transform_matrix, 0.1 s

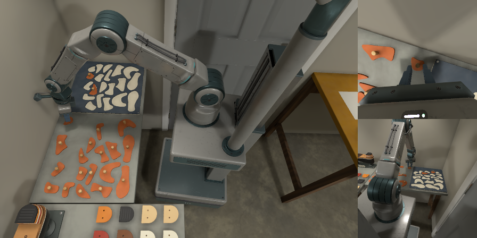R 672 56 839, 17 10 -98, 50 -87 0, 28. Base. Camera 159 539 1687, -1 -55 -84, -99 -11 8
matrix: 0.850 0.498 0.169 0.672 0.488 -0.867 0.099 0.056 0.196 -0.002 -0.981 0.839; gripper: 0.028
base: 0.000 0.000 0.000

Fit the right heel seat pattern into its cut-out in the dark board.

matrix: 0.850 0.498 0.170 0.672 0.488 -0.867 0.100 0.056 0.197 -0.002 -0.980 0.830
